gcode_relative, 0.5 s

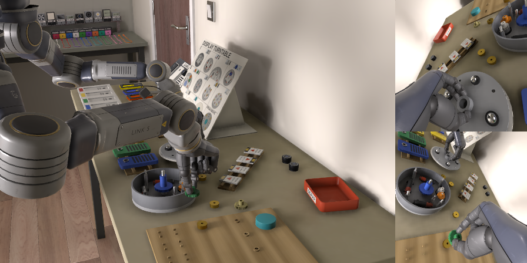R 475 -156 113, 0 -1 -100, 53 85 -1, 4, tips 15 32 124, 16 58 126, 7 44 65, -10 41 59, -21 40 53. L 520 242 46, 0 0 -100, -71 71 0, 24, tips 15 -26 124, 23 -65 125, 6 -65 125, -10 -43 56, -22 -42 51. Base. Camera 344 -1062 596, 15 92 -36, 99 -17 -2

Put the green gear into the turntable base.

T1 G91 G1 X-21.2 Y112.5 Z-5.8 A0.0 B0.0 C0.0 S0.0
T2 G91 G1 X0.1 Y0.4 Z-0.2 A0.0 B0.0 C0.0 S9.1
